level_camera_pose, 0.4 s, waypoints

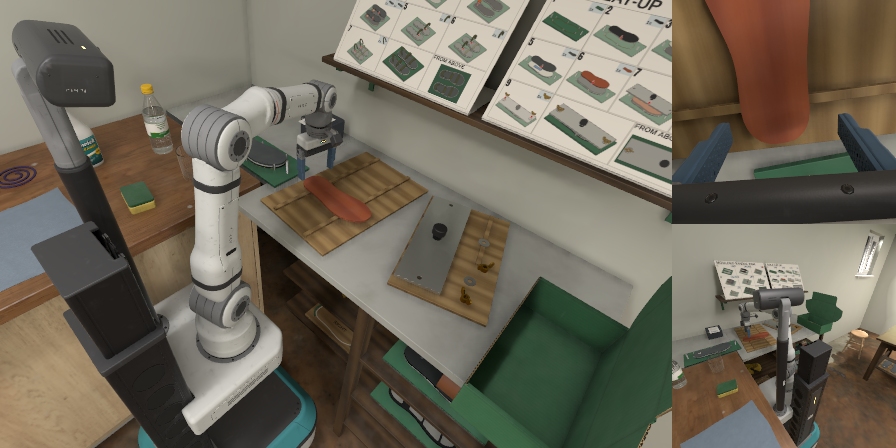R -7 630 912, 0 100 0, -77 0 -64, 94. Base. Camera 711, 6 68 73, 100 -8 0
R498657478500600500423500436094 B500500500

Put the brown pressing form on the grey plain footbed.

R508659469501600500422501438094
